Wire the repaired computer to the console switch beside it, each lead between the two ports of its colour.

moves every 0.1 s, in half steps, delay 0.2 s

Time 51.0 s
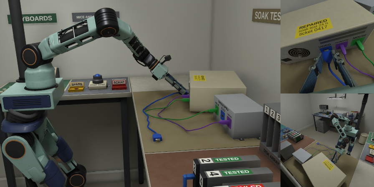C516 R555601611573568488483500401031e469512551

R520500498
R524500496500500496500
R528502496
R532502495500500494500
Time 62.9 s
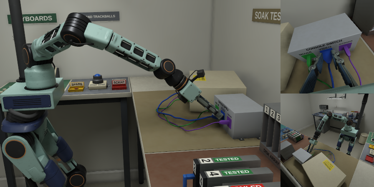C516 R577601524575566504506500400031e446515510

hold
R496500500500500500539
hold
hold
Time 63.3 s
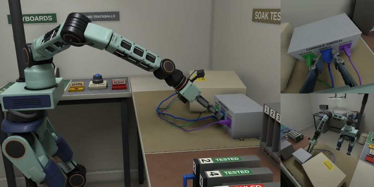C516 R577601524575566504506500400031e446515510

hold
hold
hold
R498496500
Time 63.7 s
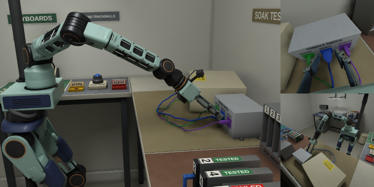C516 R576601524575566504506500400069e446515510

R482478499
R462454497e458470479
R437434495e433456469
R421424494
